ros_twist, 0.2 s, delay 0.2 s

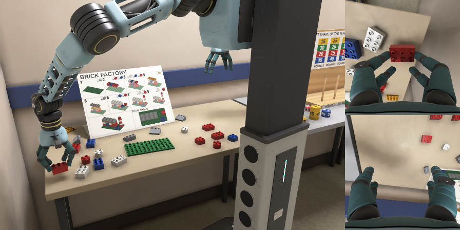R 367 -185 257, 0 0 -100, 0 100 0, 112, tips 19 -66 131, 19 66 131, -19 66 131, -19 -66 131. L 274 608 52, 9 0 -100, 2 100 0, 43, tips 19 29 131, 19 -30 131, -19 -23 130, -19 23 130. Base. Camera -605 715 510, 79 -51 -35, -55 -84 -2

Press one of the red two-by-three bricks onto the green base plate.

right_twist: {linear: {x: 0.000, y: 0.002, z: 0.000}, angular: {x: 0.00, y: 0.00, z: 0.00}}
right_gripper: {position: 0.112}
right_thumb: {thumb_x: 0.000, thumb_y: 0.000, thumb_z: 0.000}
right_index: {index_x: 0.000, index_y: 0.000, index_z: 0.000}
right_middle: {middle_x: 0.000, middle_y: 0.000, middle_z: 0.000}
right_ring: {ring_x: 0.000, ring_y: 0.000, ring_z: 0.000}
left_twist: {linear: {x: 0.032, y: -0.088, z: 0.035}, angular: {x: -0.01, y: 0.00, z: -0.18}}
left_gripper: {position: 0.029}
left_thumb: {thumb_x: 0.000, thumb_y: 0.000, thumb_z: 0.000}
left_index: {index_x: 0.000, index_y: 0.000, index_z: 0.000}
left_middle: {middle_x: 0.000, middle_y: 0.000, middle_z: 0.000}
left_ring: {ring_x: 0.000, ring_y: 0.000, ring_z: 0.000}
cmd_vel: {linear: {x: 0.000, y: 0.000}, angular: {z: 0.00}}
